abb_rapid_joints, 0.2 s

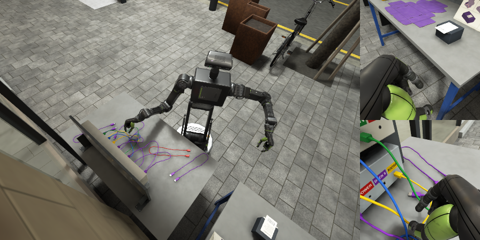R joints 7 21 33 108 -13 -80 86, 417 -597 116, 62 -17 -76, -27 -96 0, 8, tips 15 31 124, 15 63 126, 7 44 74, -10 40 66, -22 39 59. L joints -43 59 48 121 60 -53 64, 397 459 180, 40 -44 -80, -74 -67 0, 18, tips 15 -24 124, 15 -70 125, 7 -43 74, -10 -41 66, -21 -39 59. Torso joints 458. Base. Camera 1047 -156 1310, -57 -3 -82, -16 98 8
T_ROB_R: MoveAbsJ [6.5,20.8,32.9,108.3,-13.4,-80.4,86.1], vmax, fine, tool0;
T_ROB_R: g_MoveTo 8.1;
T_ROB_R: Set_thumb [15.1,30.5,124.4];
T_ROB_R: Set_index [15.2,63.4,125.6];
T_ROB_R: Set_middle [6.6,43.9,73.7];
T_ROB_R: Set_ring [-9.8,40.0,65.7];
T_ROB_R: Set_little [-21.7,38.8,59.2];
T_ROB_L: MoveAbsJ [-43.2,58.6,48.0,121.5,60.4,-52.5,64.1], vmax, fine, tool0;
T_ROB_L: g_MoveTo 17.8;
T_ROB_L: Set_thumb [15.2,-23.9,124.3];
T_ROB_L: Set_index [15.2,-70.0,125.4];
T_ROB_L: Set_middle [6.5,-43.5,73.9];
T_ROB_L: Set_ring [-9.7,-40.7,66.2];
T_ROB_L: Set_little [-21.0,-39.1,59.4];
Set_torso [457.6];
Set_base [0.0,0.0,0.0];

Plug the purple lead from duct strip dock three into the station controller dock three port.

T_ROB_R: MoveAbsJ [1.3,26.1,40.7,107.3,-1.7,-78.6,78.8], vmax, fine, tool0;
T_ROB_R: g_MoveTo 8.5;
T_ROB_R: Set_thumb [15.1,30.4,124.1];
T_ROB_R: Set_index [14.9,64.1,125.3];
T_ROB_R: Set_middle [6.5,44.0,73.0];
T_ROB_R: Set_ring [-9.8,39.9,65.7];
T_ROB_R: Set_little [-21.2,38.7,59.1];
T_ROB_L: MoveAbsJ [-43.2,58.6,48.1,121.5,60.4,-52.7,64.1], vmax, fine, tool0;
T_ROB_L: g_MoveTo 17.5;
T_ROB_L: Set_thumb [15.4,-23.9,124.2];
T_ROB_L: Set_index [15.1,-70.1,125.3];
T_ROB_L: Set_middle [6.5,-43.5,74.0];
T_ROB_L: Set_ring [-9.7,-40.7,66.3];
T_ROB_L: Set_little [-21.6,-39.1,59.5];
Set_base [0.1,0.0,0.0];
